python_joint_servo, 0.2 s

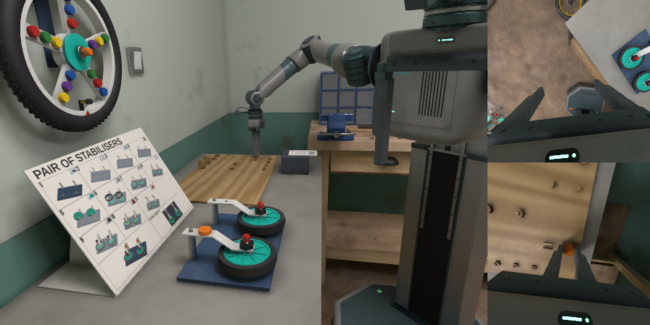R joints 63 117 -100 106 93 -54 30, 176 -733 29, 0 0 -100, -70 -72 0, 28. L joints 107 52 -89 106 104 -100 71, 562 299 304, 0 0 -100, 26 -97 0, 128. Torso joints 678. Base. Camera 978 519 442, -48 -83 -29, -86 51 -4
right.servo_j([1.103, 2.049, -1.747, 1.847, 1.631, -0.947, 0.531])
right.gripper.move(0.028)
left.servo_j([1.862, 0.902, -1.562, 1.859, 1.810, -1.746, 1.238])
left.gripper.move(0.128)
torso.move(0.678)
base.move(0.000, 0.000, 0.000)

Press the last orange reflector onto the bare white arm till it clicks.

right.servo_j([1.096, 2.074, -1.698, 1.863, 1.647, -0.988, 0.524])
right.gripper.move(0.001)
left.servo_j([1.862, 0.903, -1.561, 1.859, 1.810, -1.746, 1.238])
